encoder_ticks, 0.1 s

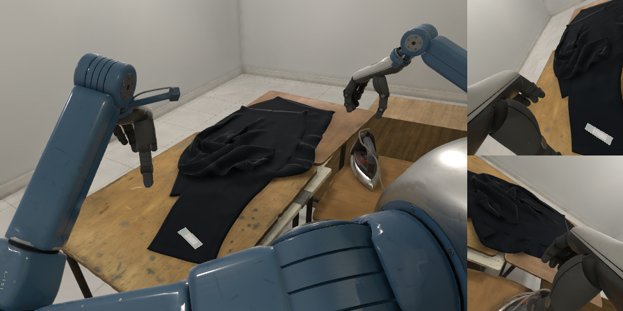R joints 65 39 -44 89 66 -81 3, 856 -248 294, 0 0 -100, 84 54 -1, 81, tips 21 16 177, 30 117 178, 6 117 178, -18 118 173, -39 125 155. L joints 29 63 5 124 65 -102 29, 600 474 365, 0 0 -100, -100 0 0, 136, tips 21 15 175, 30 -148 177, 6 -149 178, -18 -150 173, -40 -147 146. Torso joints 269. Camera -124 370 778, 85 -13 -51, -18 -98 -7
2791,2497,1553,3056,2797,1127,2077,81,21,16,177,30,117,178,6,117,178,-18,118,173,-39,125,155,2380,2763,2102,3463,2791,892,2376,136,21,15,175,30,-148,177,6,-149,178,-18,-150,173,-40,-147,146,269

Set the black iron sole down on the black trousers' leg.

2790,2495,1564,2994,2867,1139,1923,68,22,30,176,30,110,177,6,113,177,-18,114,173,-39,117,155,2381,2763,2101,3462,2791,892,2376,136,21,15,175,30,-148,177,6,-149,178,-18,-150,173,-40,-147,146,269
